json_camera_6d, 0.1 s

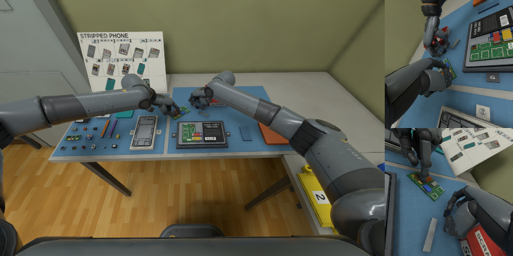R 30 -110 769, -3 61 79, -76 -53 38, 2, tips 17 33 107, 25 59 109, 6 44 70, -13 40 62. L -121 -55 695, -5 65 75, -77 46 -45, 0, tips 35 -77 95, 29 -110 121, 6 -40 65, -13 -38 59. Base. Head 0 52. Camera 1338, 0 -62 -78
{"right": {"position": [0.030, -0.110, 0.769], "rotation": [-0.652, 0.587, -0.480, -0.758, -0.529, 0.383], "gripper": 0.002, "thumb": [0.017, 0.033, 0.107], "index": [0.025, 0.059, 0.109], "middle": [0.006, 0.044, 0.070], "ring": [-0.013, 0.040, 0.062]}, "left": {"position": [-0.121, -0.055, 0.695], "rotation": [0.641, 0.599, -0.480, -0.766, 0.462, -0.447], "gripper": 0.000, "thumb": [0.035, -0.077, 0.095], "index": [0.029, -0.110, 0.121], "middle": [0.006, -0.040, 0.065], "ring": [-0.013, -0.038, 0.059]}, "base": [0.000, 0.000, 0.000], "head": [-0.005, 0.900]}

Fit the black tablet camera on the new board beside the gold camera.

{"right": {"position": [0.030, -0.110, 0.769], "rotation": [-0.652, 0.587, -0.480, -0.758, -0.528, 0.383], "gripper": 0.000, "thumb": [0.018, 0.039, 0.105], "index": [0.024, 0.053, 0.106], "middle": [0.006, 0.044, 0.067], "ring": [-0.013, 0.041, 0.060]}, "left": {"position": [-0.121, -0.055, 0.696], "rotation": [0.641, 0.599, -0.480, -0.766, 0.461, -0.447], "gripper": 0.000, "thumb": [0.036, -0.077, 0.095], "index": [0.030, -0.110, 0.121], "middle": [0.006, -0.040, 0.065], "ring": [-0.013, -0.038, 0.060]}, "base": [0.000, 0.000, 0.000], "head": [-0.006, 0.897]}
